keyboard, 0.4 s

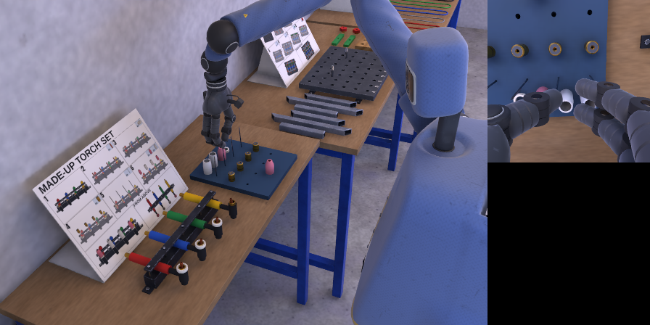R -115 878 1368, 0 100 -1, -54 -1 -84, 13, tips 0 -18 177, 15 16 178, -15 17 178. Base. Camera 998, -3 58 81, 100 5 0

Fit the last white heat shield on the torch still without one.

> f1 w44 e26
